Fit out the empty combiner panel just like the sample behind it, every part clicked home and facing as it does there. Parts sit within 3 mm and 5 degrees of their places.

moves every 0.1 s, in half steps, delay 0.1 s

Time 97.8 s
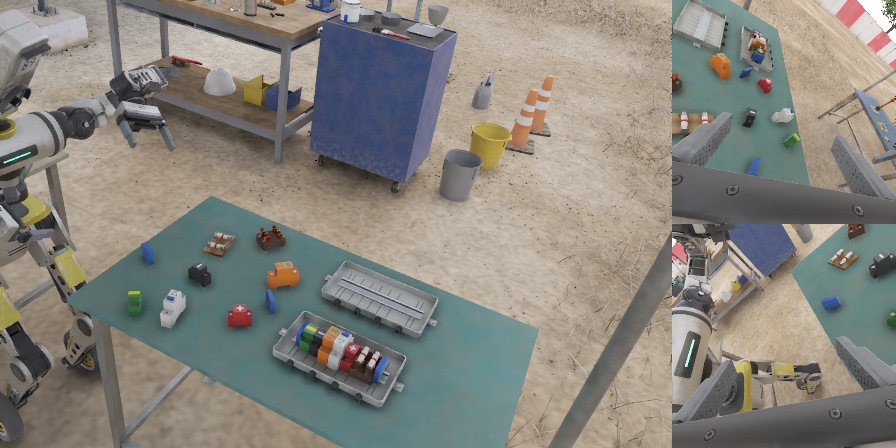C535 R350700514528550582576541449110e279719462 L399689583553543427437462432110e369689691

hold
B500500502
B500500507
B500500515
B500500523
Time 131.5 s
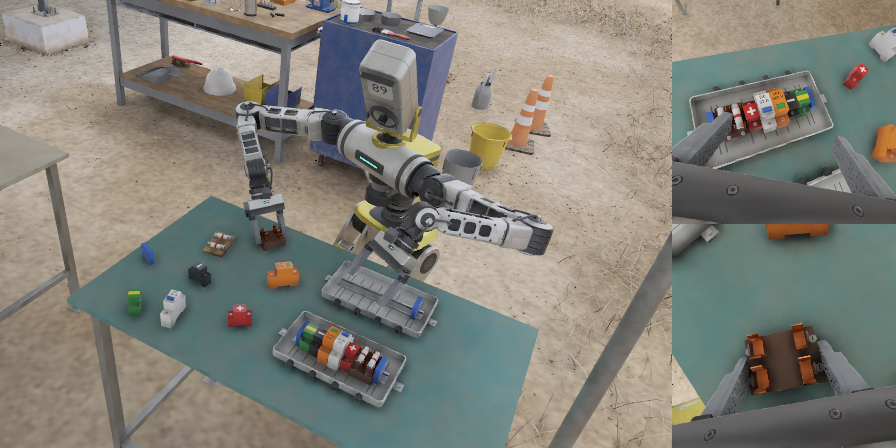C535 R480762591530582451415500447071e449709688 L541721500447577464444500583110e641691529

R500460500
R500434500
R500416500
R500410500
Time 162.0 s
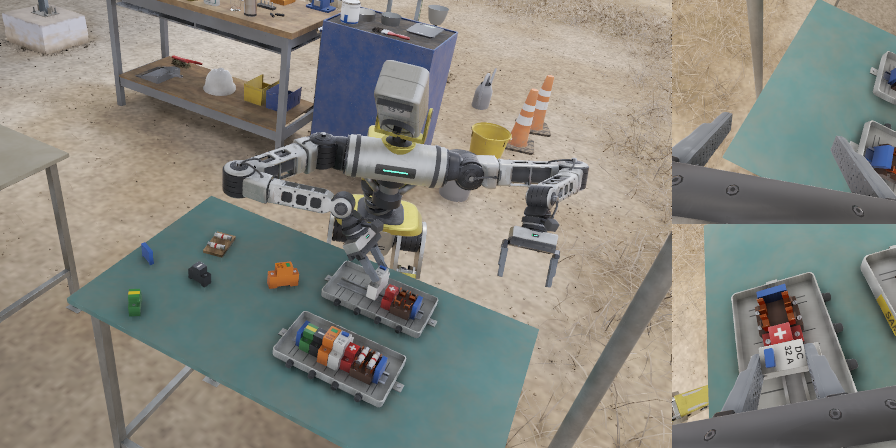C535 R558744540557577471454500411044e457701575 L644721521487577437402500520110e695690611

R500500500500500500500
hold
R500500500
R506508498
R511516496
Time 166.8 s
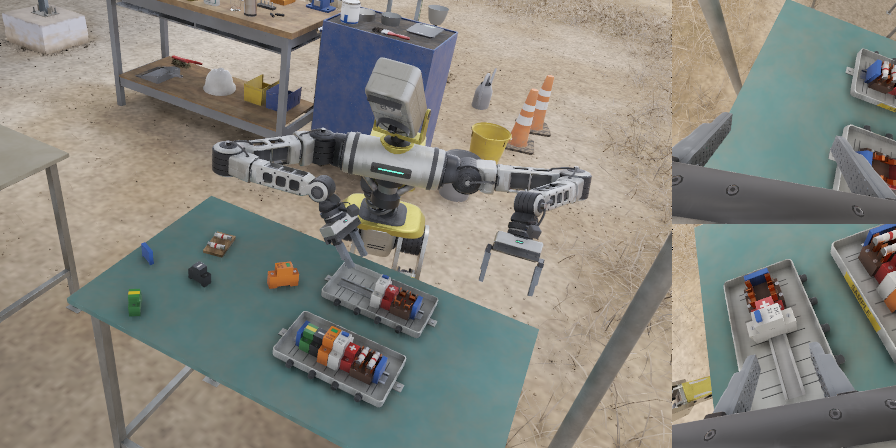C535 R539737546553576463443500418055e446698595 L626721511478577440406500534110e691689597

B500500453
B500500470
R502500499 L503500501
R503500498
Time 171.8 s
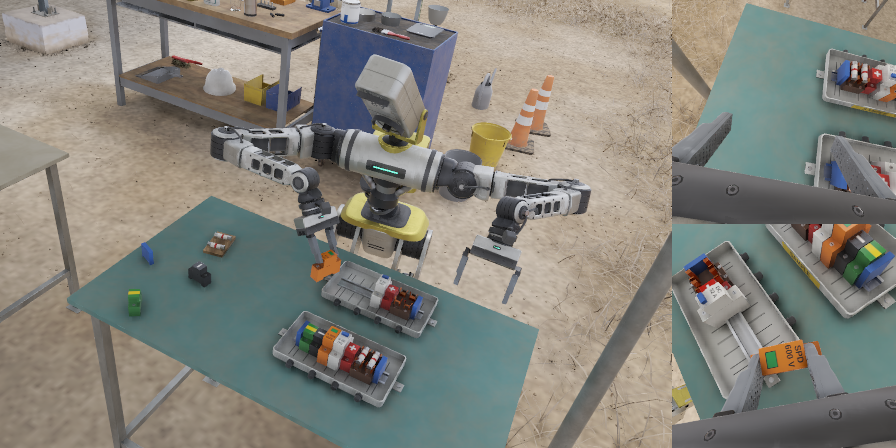C535 R524738546539582458426500433044e442696612 L612721505472577443410500544110e684690579

R605504495499472498500
R594512493500468500500
R581522492500468500500
R559526492499470498500e536514460
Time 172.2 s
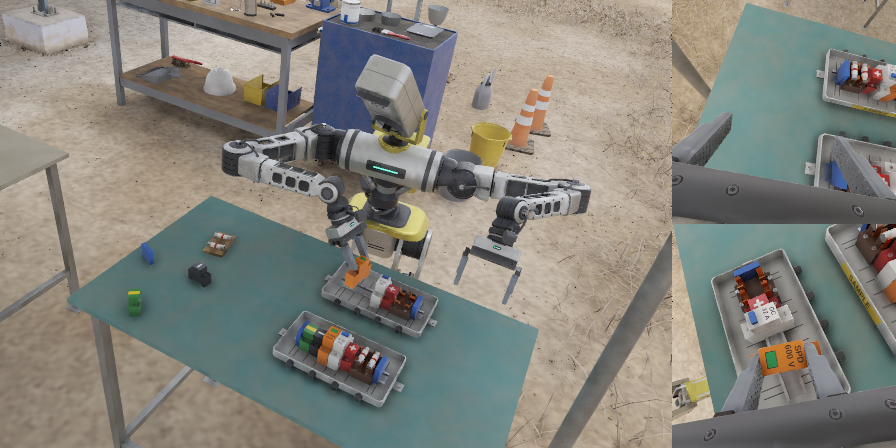C535 R545740544547582468443500418044e453697594 L612721505472577443410500544110e684690579

R536524493499476498500
R516514494499486498500
R504506499
hold
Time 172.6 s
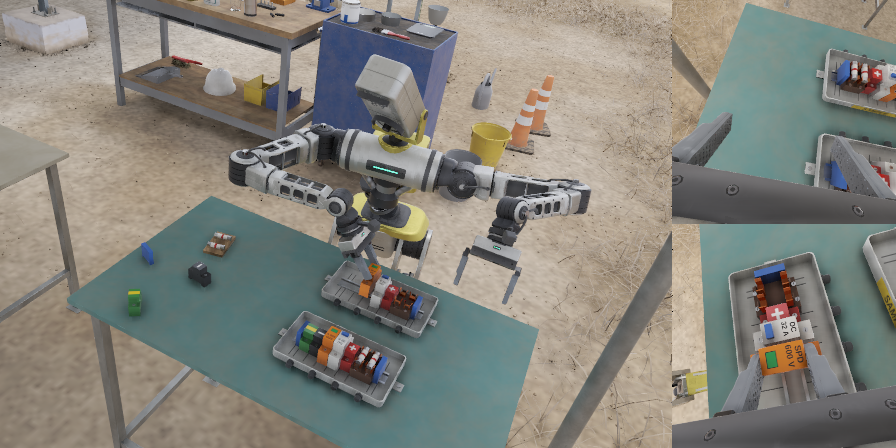C535 R552744543552582475455501411044e459699588 L612721505471577443410500545110e684690579

hold
R505508497
R511518495499500503500
R509522496
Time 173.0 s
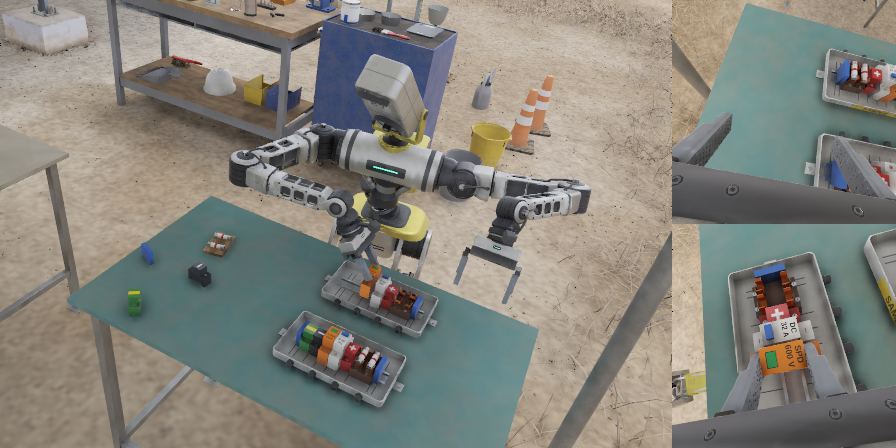C535 R553746543552582474455500411044e459700587 L612721505471577443410500545110e684690579

R502518499
R498518501
R498518501
R500520500
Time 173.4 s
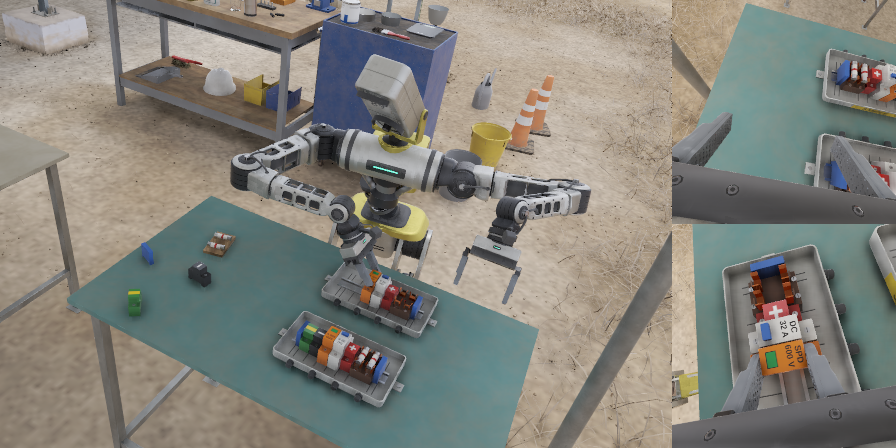C535 R554750543551582474455500411044e460702586 L612721505471577443410500545110e684690579

R498526501501500502500
R498534501502500503500
R498542501503500505500
R498544501
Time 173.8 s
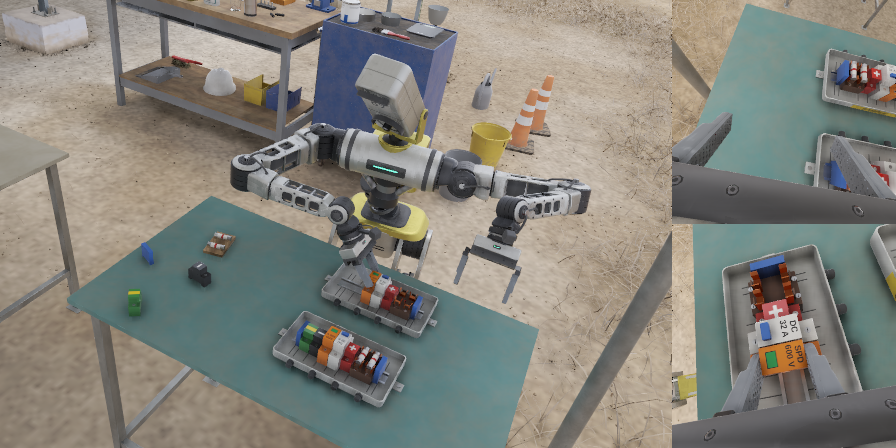C535 R554750542552581474455500411044e460703586 L612721505471577442410500545110e684690579

hold
hold
R498528501505500504500
R498512501504500502500
R498502501
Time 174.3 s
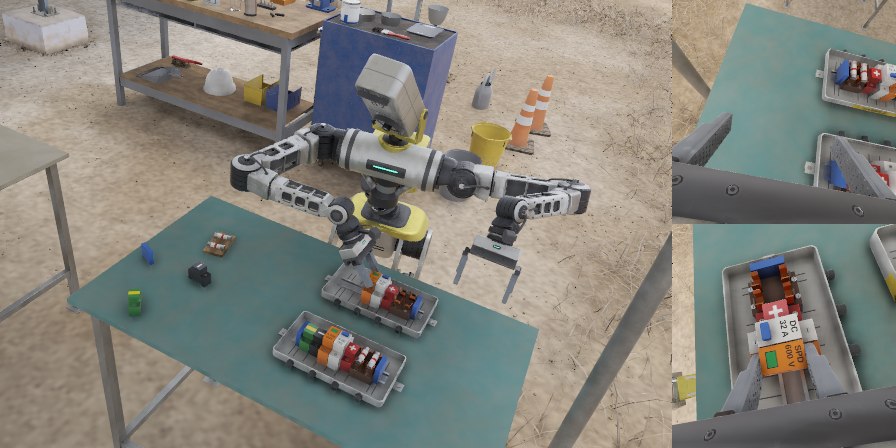C535 R554750542552581473455499411044e460703587 L612721505471577442410500545110e684691579

R498496501
R498494501
hold
hold
R498494501501500502511
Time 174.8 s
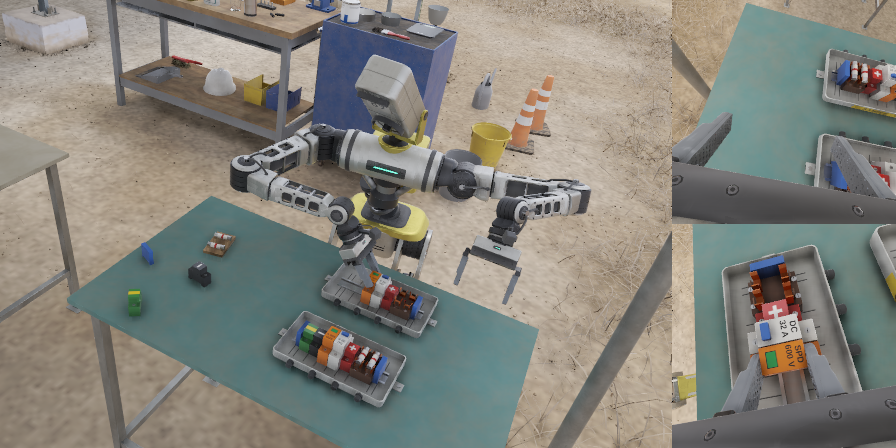C535 R554750542552581474455499411044e460703587 L612721505471577443410500545110e684690579

hold
hold
hold
hold
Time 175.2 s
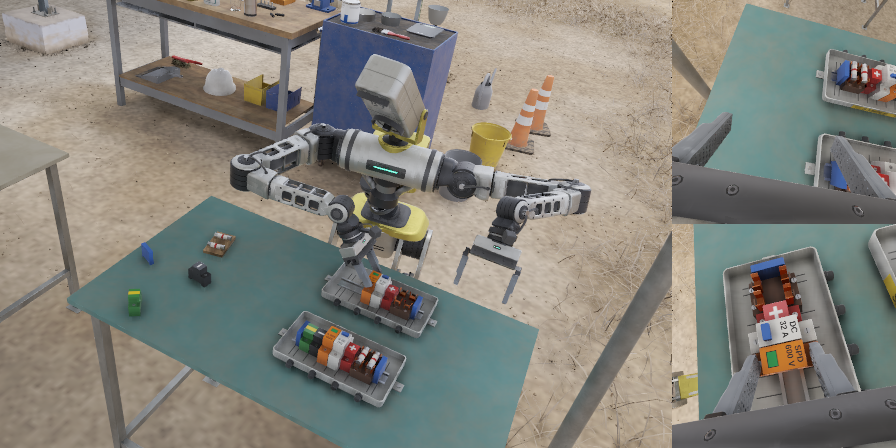C535 R554749542551582474455499411055e460703587 L612721505471577443410500545110e684690579

hold
hold
R487482506
R474464512501504502500
R466456513500514500500e474466527
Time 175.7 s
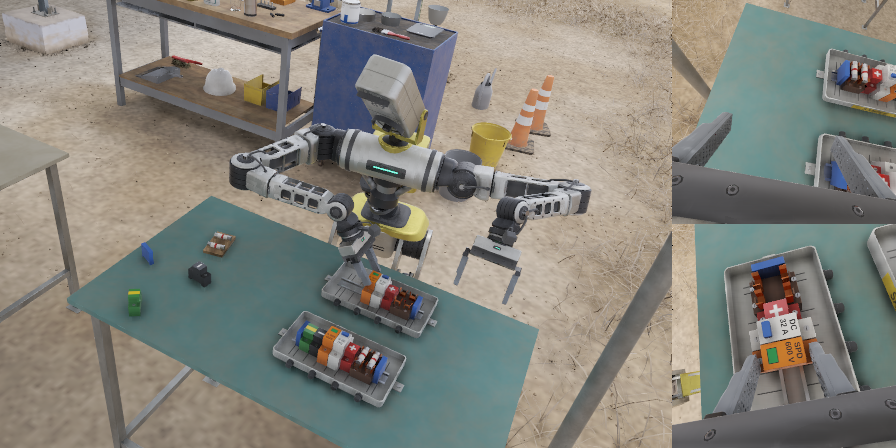C535 R552747543551582474455500411055e459702587 L612721505471577443410500545110e684690579

R463460513500526500500
R450470507500532500500
R436484501502534499500
R420494498502536499500
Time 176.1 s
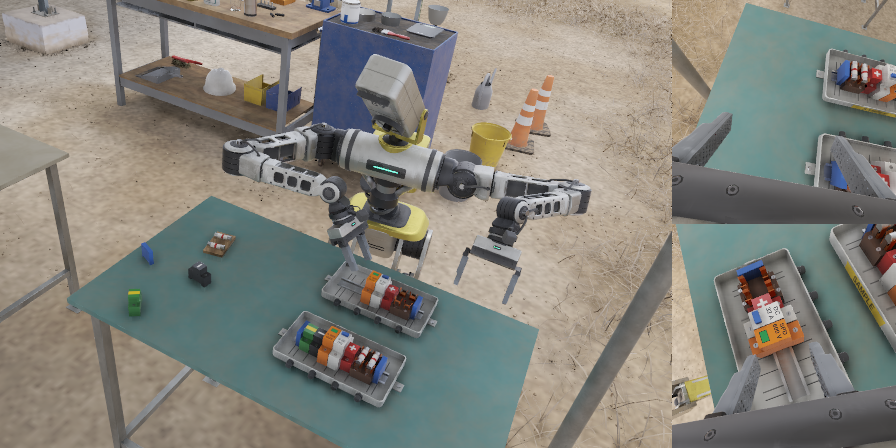C535 R542739545545582465439500421055e453696594 L612721505471577443410500545110e684690579

R409498500500538500500
R403500499500536500500
R401502499501536502500
R401502499501536502500e468496571
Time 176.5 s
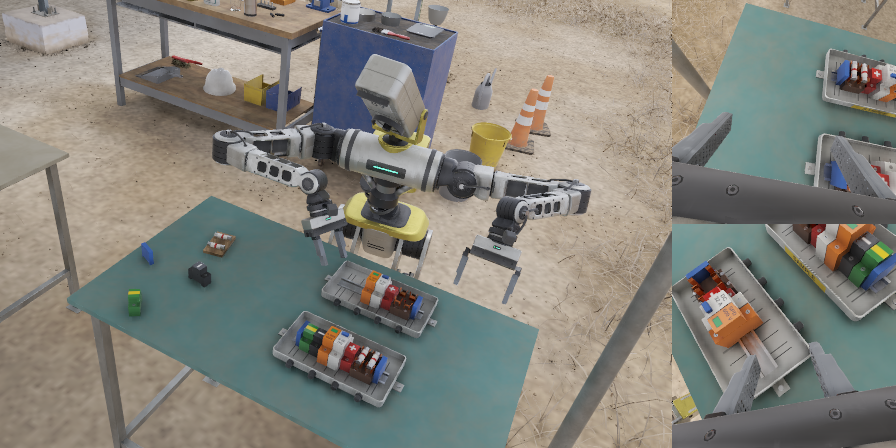C535 R523739545535582454420501440055e444696607 L612721505471577443410500545110e684691579

R401500499500536500500
R399500500500536500500
R399500500500536500500
R399502500501536502500
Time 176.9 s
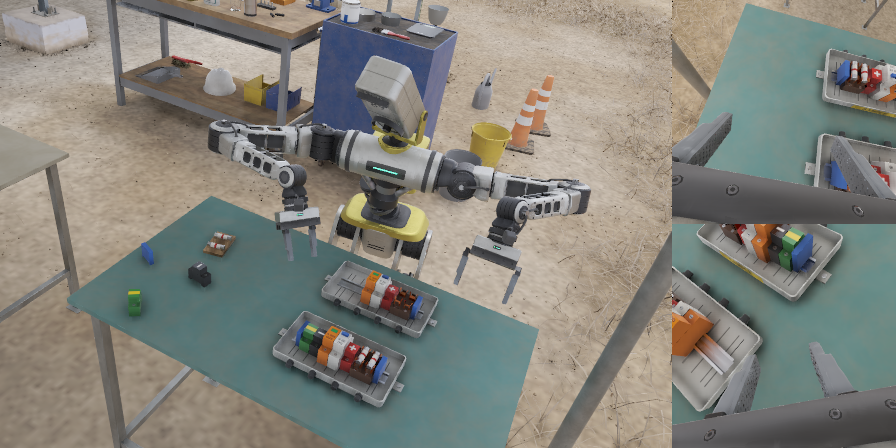C535 R501739545521582447407501464055e438696622 L612721505471577443410500545110e684690579

R400502501501538502500
R398500502500538500500
R397500501500536500500
R398500502500536500500e499498539
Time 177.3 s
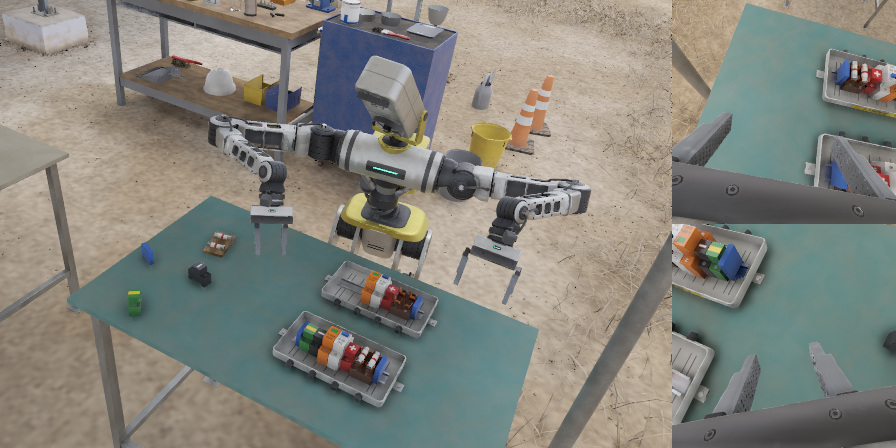C535 R480739545506582443400501491055e436698635 L612721505471577443410500545110e684690579

R400502501501536502500e499496532
R398500502499536503500
R398502502500536500500
R406504502500538500500
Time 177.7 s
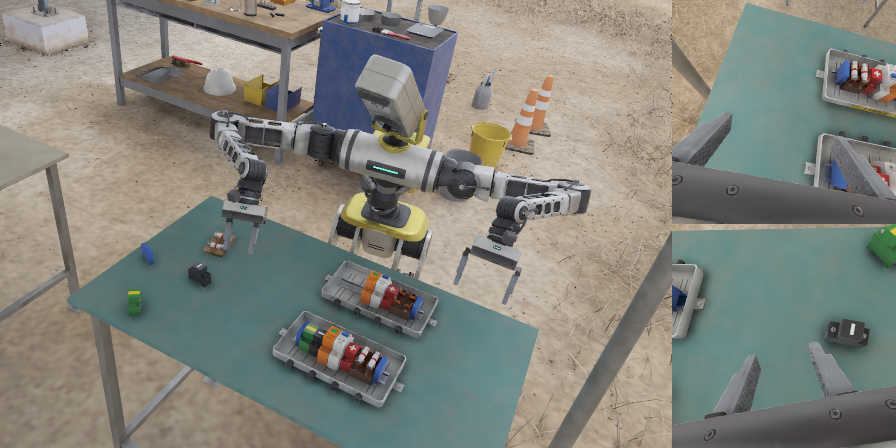C535 R458739546490582444401500517055e436698642 L612721505471577443410500545110e684690579

R415508501500538500500
R430518499499536503500
R445528496499534503500
R464532493500530500500
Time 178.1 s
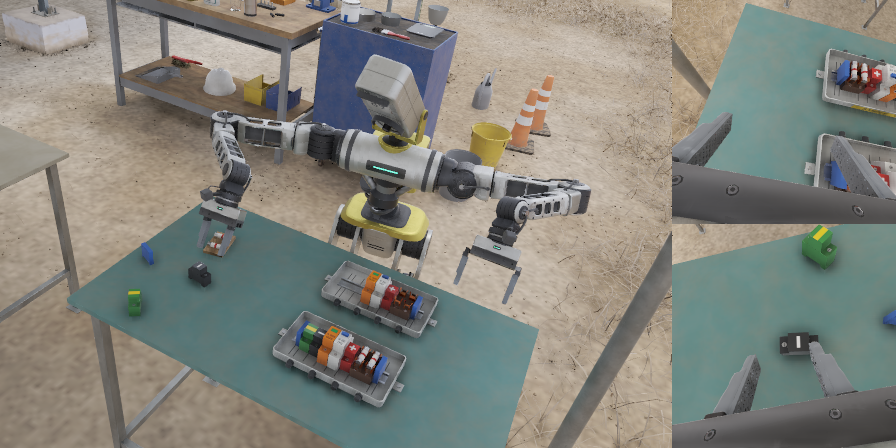C535 R441742546476582448410500543055e436699644 L612721505471577443410500545110e684690579

R477530494500524500500
R491518497500514500500
hold
hold
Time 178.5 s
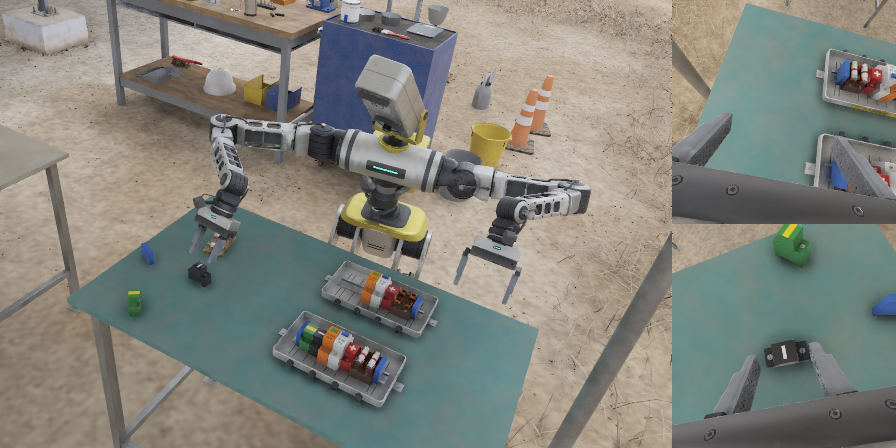C535 R437747545469582453417500556055e436701641 L612721505471577443410500545110e684690579

hold
hold
R497518495
R496536491500502500489
R495540489
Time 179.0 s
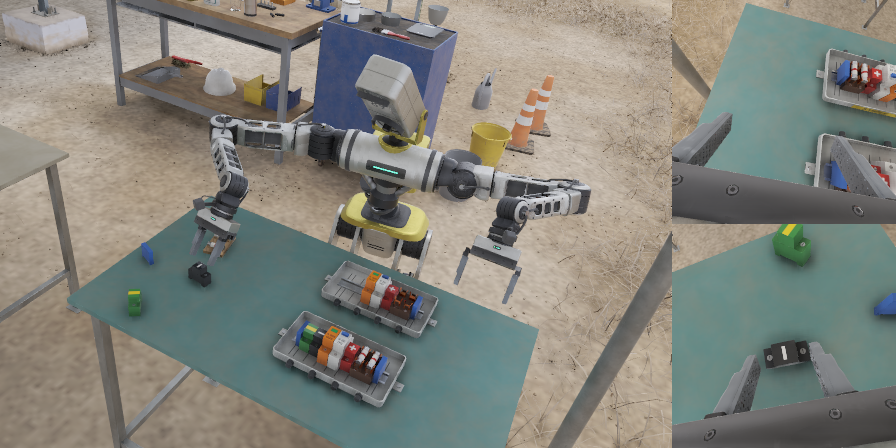C535 R436750544468582453417500556053e436701640 L612721505471577443410500545110e684690579

R496532491
R497518495
R499508498
hold
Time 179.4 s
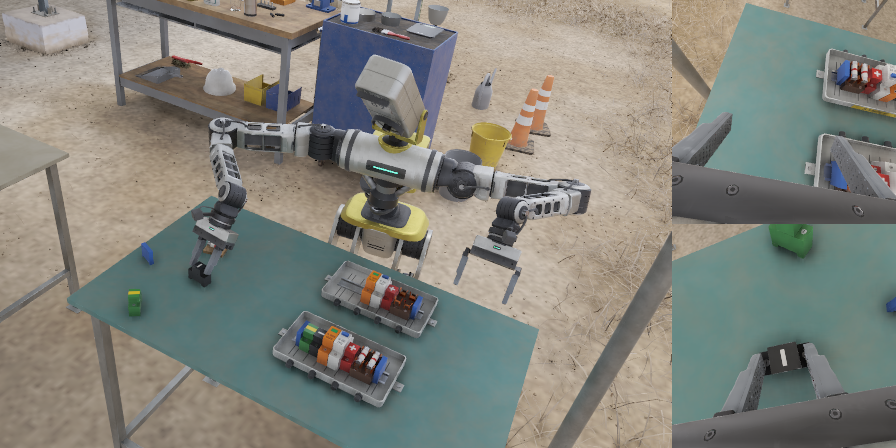C535 R436755543468582453417500556044e436702638 L612721505471577443410500545110e684690579

hold
R498500501500500500460
R498500501500500500460
R500500500500500500471
hold
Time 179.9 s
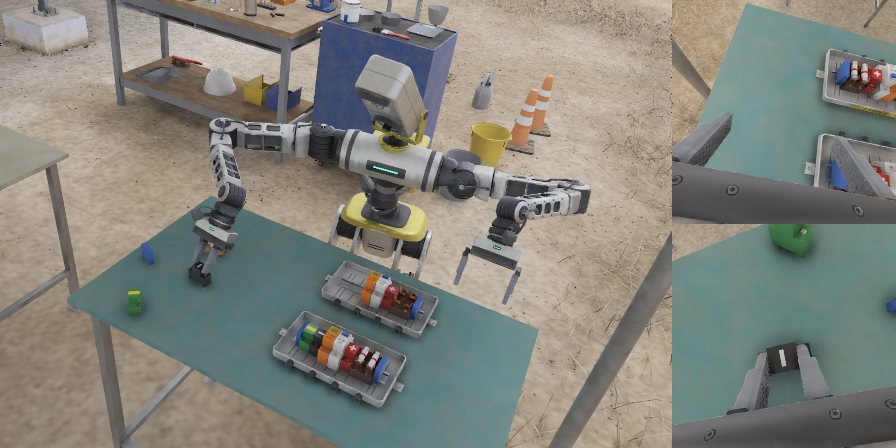C535 R436755543468582453417500556029e436703638 L612721505471577443410500545110e684690579

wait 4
R500478500500496500500e498488504
R503456501500490500500
R509440499500478500500
R522440497500468500500
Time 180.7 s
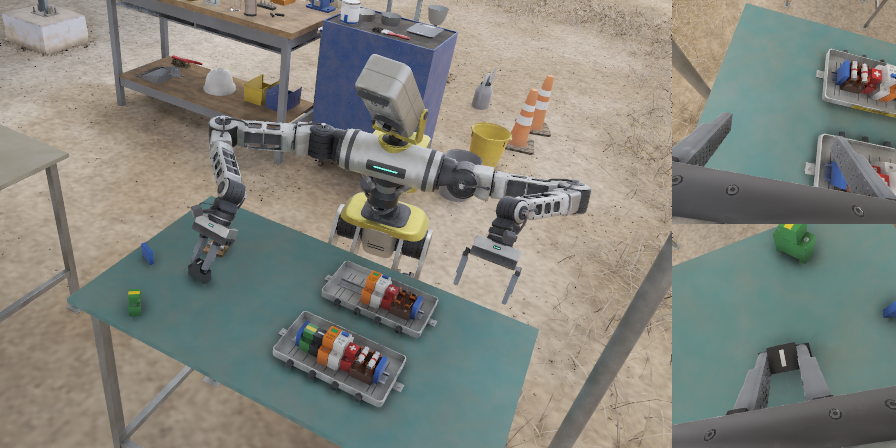C535 R436751543470582452416500554029e436701639 L612721505471577443410500545110e684690579

R549454498500462500500
R575474501500462500500
R592490501500462500500
R599498501499462498500
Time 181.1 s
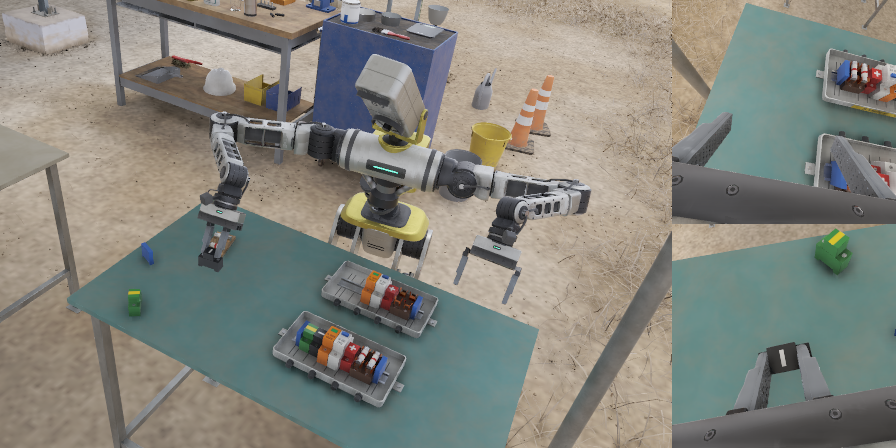C535 R446741543483582446405500530029e436699642 L612721505471577443410500545110e684690579

R603502504499462498500
R604500505500462500500e502492482
R606498504500460500500
R604498505500460500500
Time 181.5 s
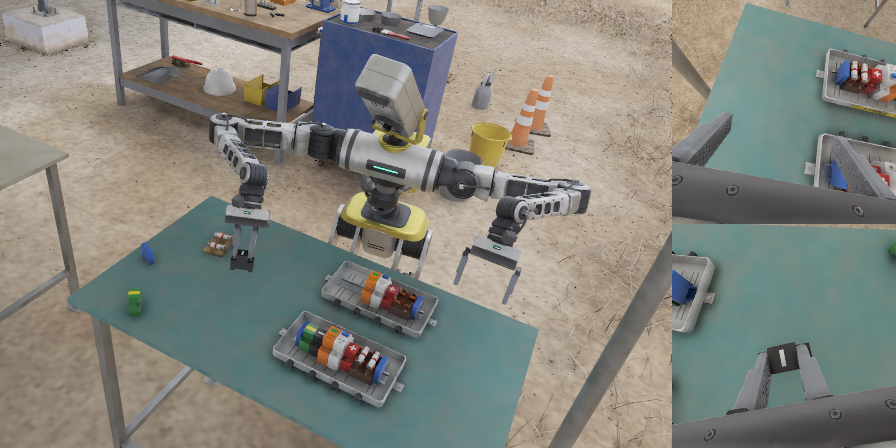C535 R467741543499582443400500503029e436699639 L612721505471577443410500545110e684690579

R604500505500462500500
R604500505500462500500
R604500505501462497500
R603500506501462497500
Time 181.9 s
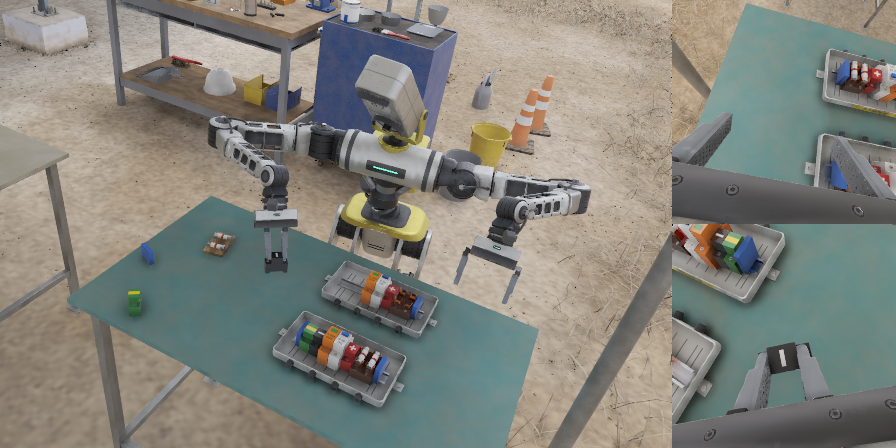C535 R490741544514582445403500474029e436698631 L612721505471577443410500544110e684690579

R603500506500462500500e513492441
R604500508500460500500e517486438
R604498508500460500500
R601498507499462498500
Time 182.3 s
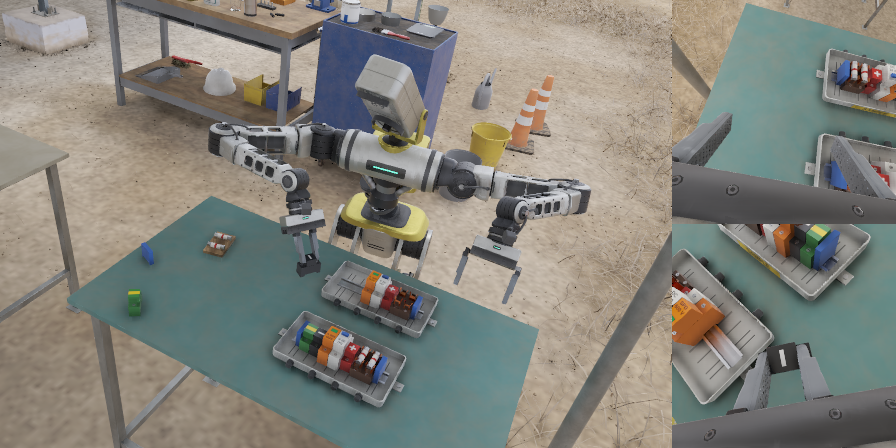C535 R512741546530582451415500448029e439697618 L612721505471577443410500544110e684690579

R600500506499462498500
R595504506500462500500
R586512503500462500500
R571520499499462498500
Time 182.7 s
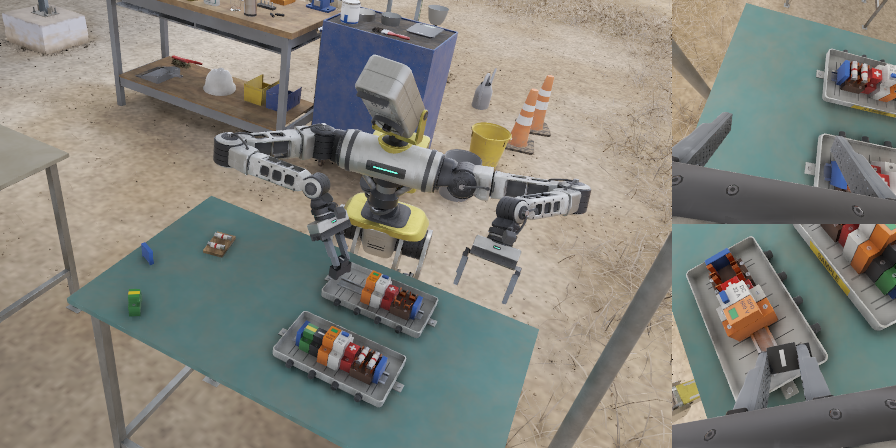C535 R533741547543582462433500426029e447697603 L612721505471577443410500544110e684690579

R552526495499466498500
R534524494500474500500
R519514497500486500500
R506504498
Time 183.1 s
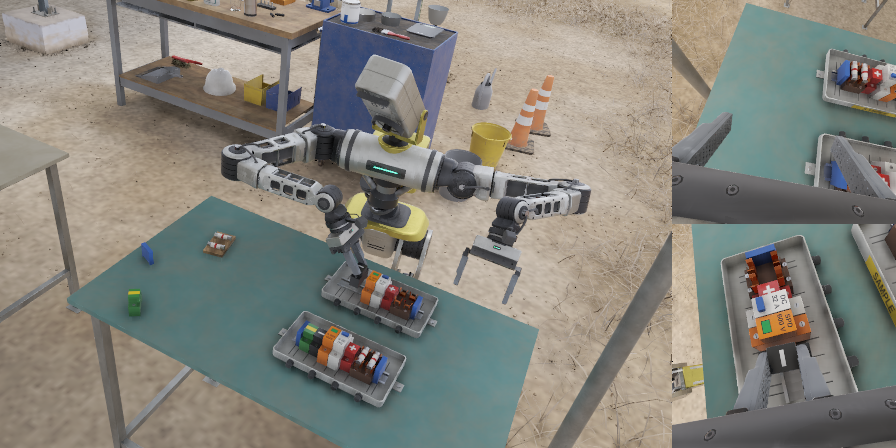C535 R545746547551582473453500412029e453700594 L612721505471577443410500544110e684690579

hold
hold
R500500500
R502502499
R508510497
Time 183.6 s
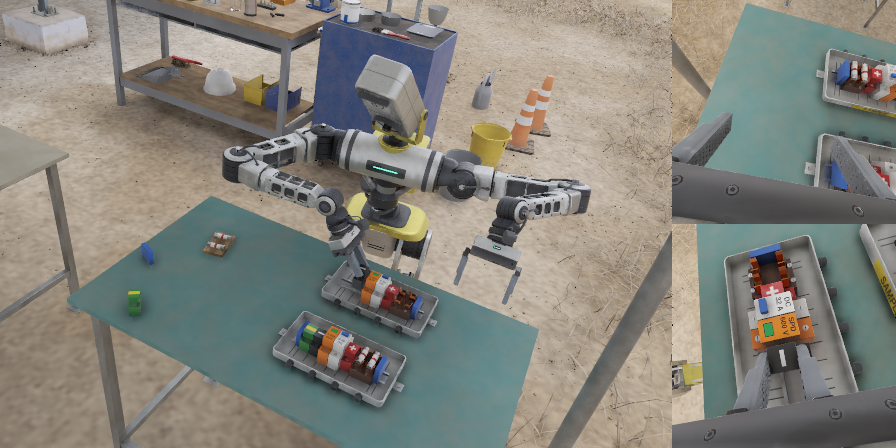C535 R546747546551582474455500411029e453701593 L612721505471577443410500545110e684690579

R511518495e509502489
R509522496500498500500
R503520498
R500518500
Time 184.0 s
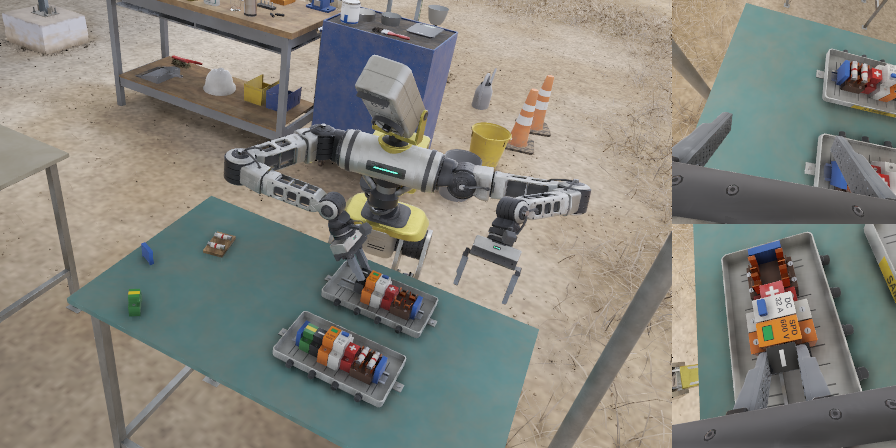C535 R548750546551582474455500411029e455702591 L612721505471577443410500545110e684690579

R498518501
R498520501501500502500
R500522500
R498528501502500503500
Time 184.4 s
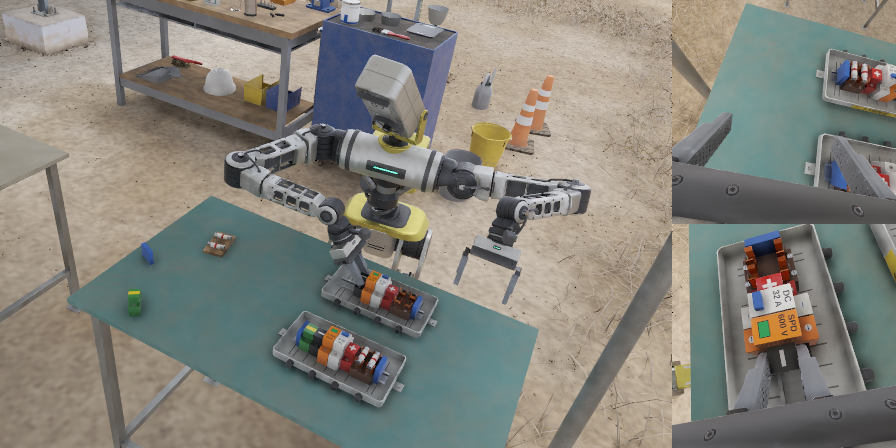C535 R548753546552582474456500410029e455704592 L612721505471577443410500545110e684690579

R498536501
R500536500
hold
hold
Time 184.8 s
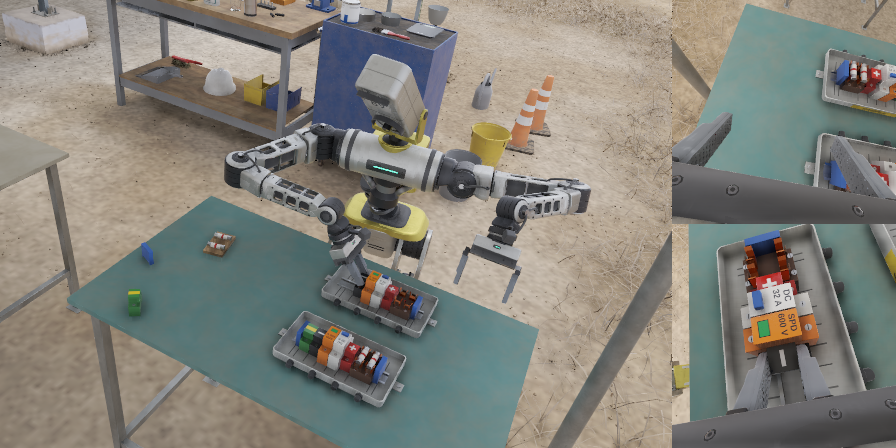C535 R548754546552581474456499410029e455704592 L612721505471577442410500545110e684690579

R500524500504502502500
R500512500503502501500
R500504500
R500496500
R500494500
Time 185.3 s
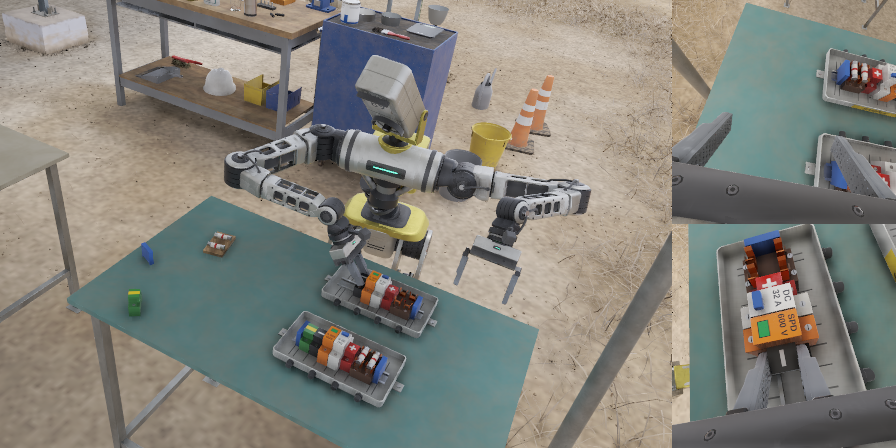C535 R548754545552582474456500410029e455704592 L612721505471577443410500545110e684691579

hold
hold
R500494500503500501511
hold
hold
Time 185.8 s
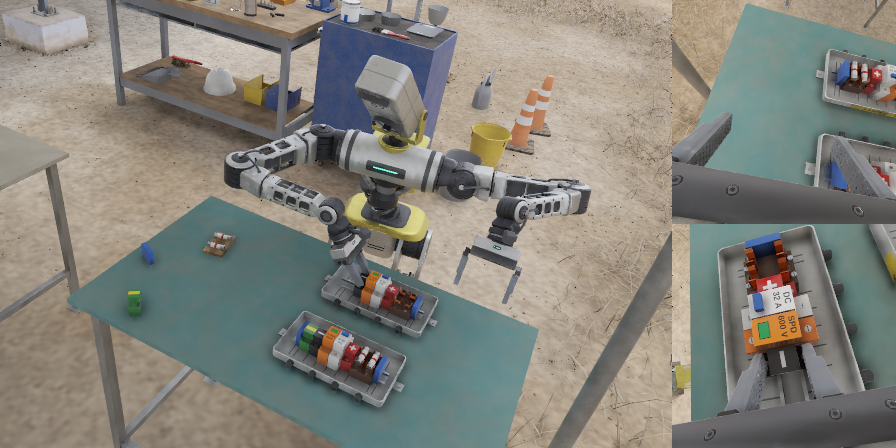C535 R548753545552582475456500410040e455704592 L612721505471577443410500544110e684690579

hold
hold
hold
R487482506500502500500
R473462513500504500500
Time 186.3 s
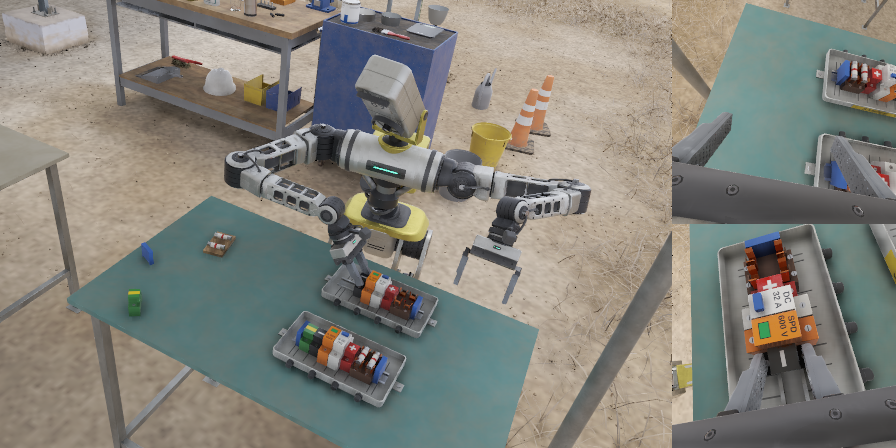C535 R548753546551582475456501410040e455704591 L612721505471577443410500545110e684690579

R464446514500516500500
R461444509500526500500e473462535
R453456498499534498500e477464537
R443476487499538498514e477484537
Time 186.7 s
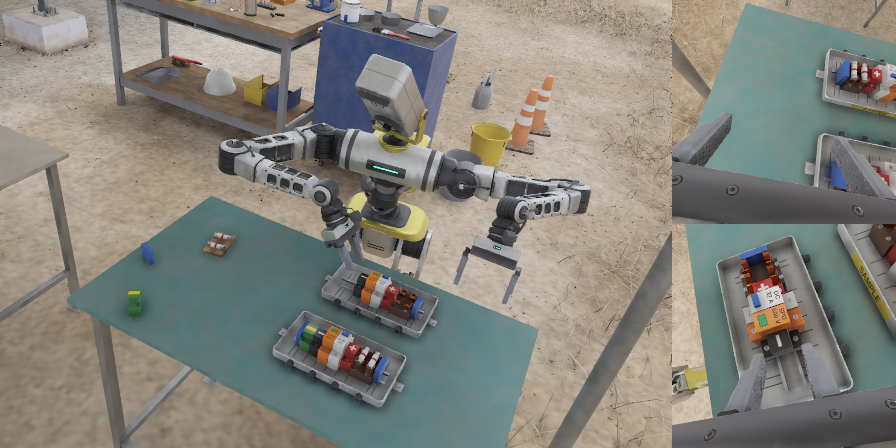C535 R540741548548582468444500417040e450698598 L612721505471577443410500545110e684690579

R433490479499538498500e476500540
R426494475499538498500e477500542
R420500474499538498500e478502543
R417500473497538499500e480502542
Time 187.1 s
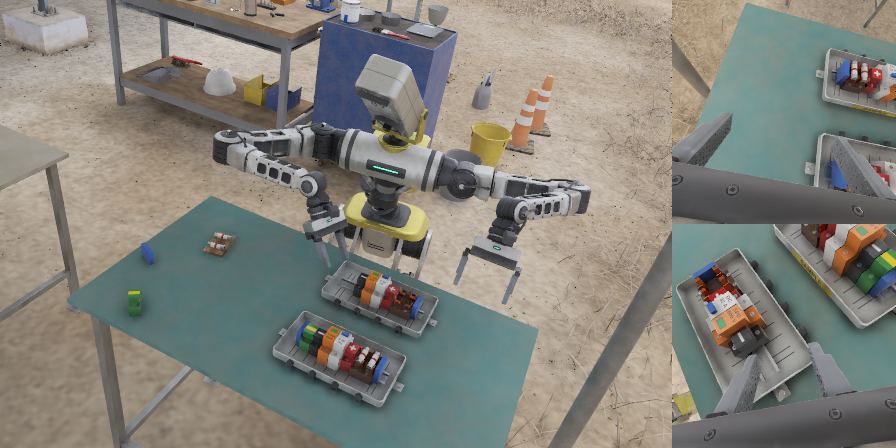C535 R523739543536581453421501439054e443696609 L612721505471577443410500545110e684690579

R417502473497538499500e482502541
R417500473497538499500
R417500473497538499500
R419500475497538499500
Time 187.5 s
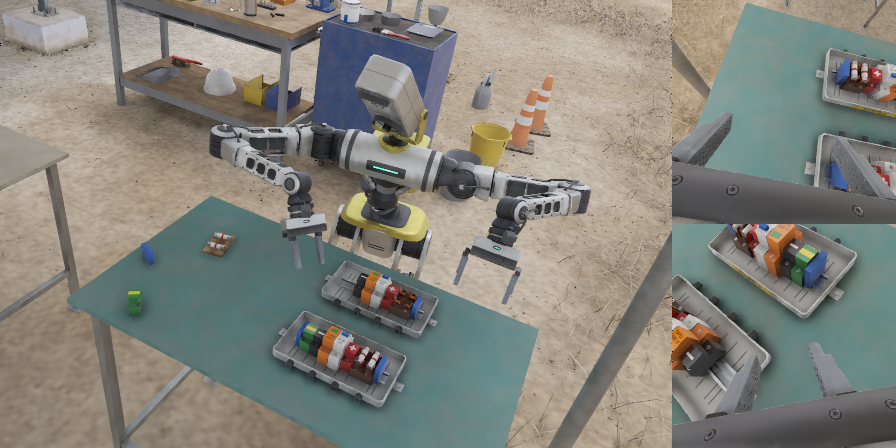C535 R507739538524580445408501461054e441696615 L612721505471577443410500545110e684691579

R419500475497538499500
R419500475497538499500
R419500475496538501500
R417500476496540501500
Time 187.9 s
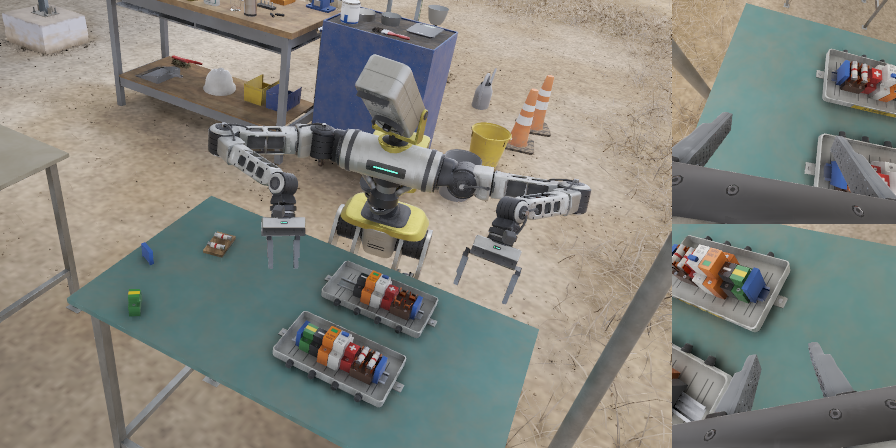C535 R490739532508578438401501488054e439698621 L612721505471577443410500545110e684690579

R417500476497538499500e498494508
R416500479498538501500
R416498479497538502500
R418500478497538502500
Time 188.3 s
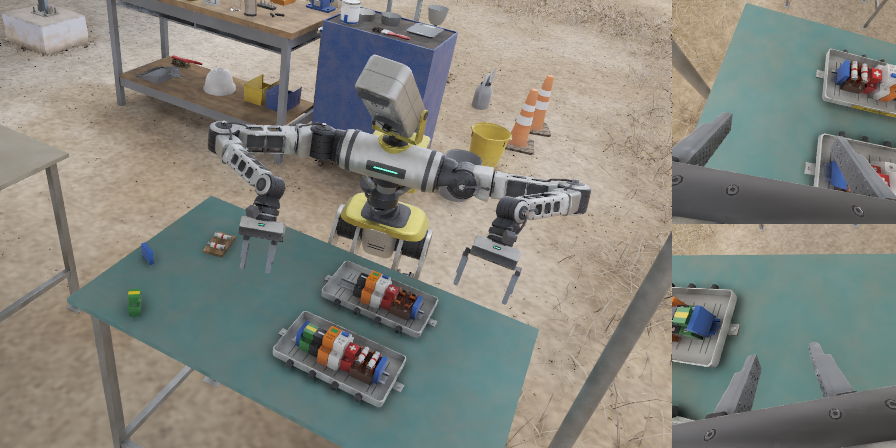C535 R472739528490577437401500516054e438697623 L612721505471577443410500545110e684690579

R418500478497538502500
R416500479497538502500
R417498480497538502500
R419500479497538502500
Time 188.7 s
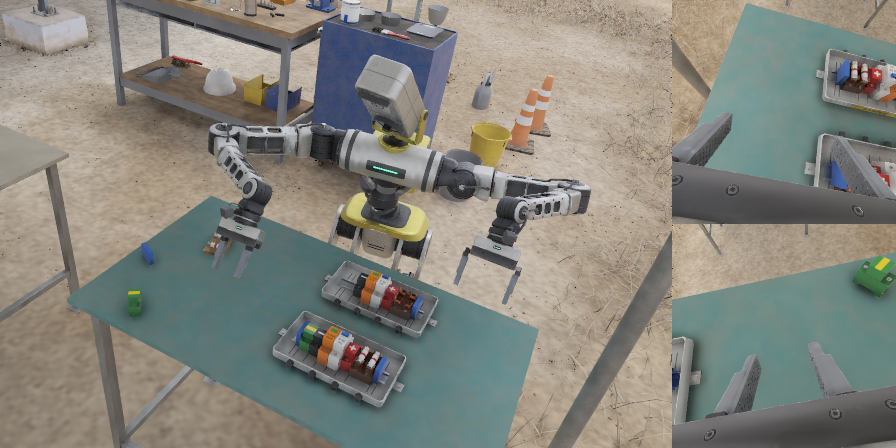C535 R454739523472575441410500543054e439698621 L612721505471577443410500545110e684690579

R417500480497538502500
R417500480498538501500e510494472
R419500482498538501500
R420498481498538504500
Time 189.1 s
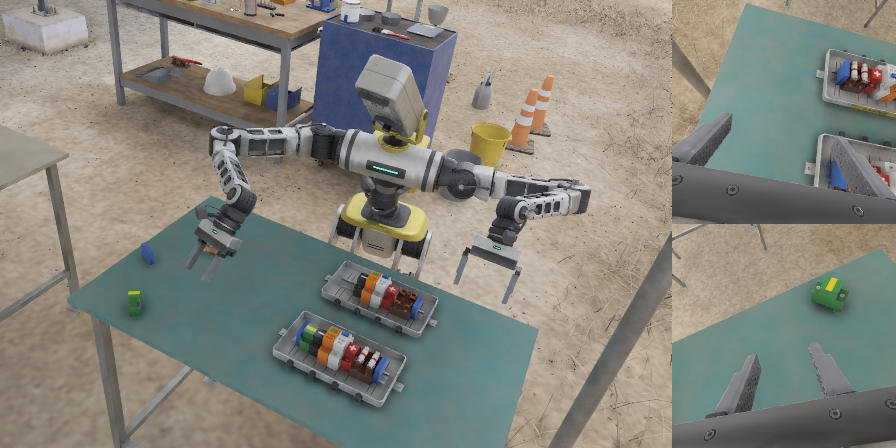C535 R436739519456574450425500567054e440698616 L612721505471577443410500545110e684690579

R420500484498538504500
R420500484498538504500
R422504484498538504500
R428508485498538504500
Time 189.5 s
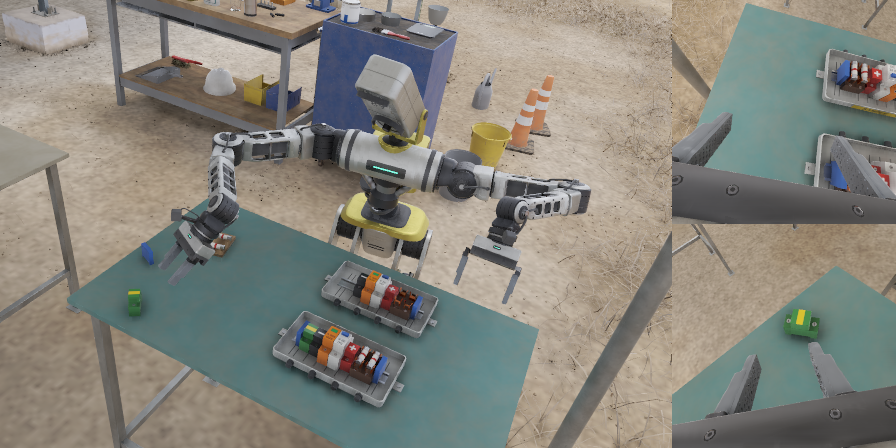C535 R419739515442572463447500585054e444698608 L612721505471577443410500545110e684690579

R437518489499538503500
R446528490499538503500
R461534495499532503500
R474532498500526500500
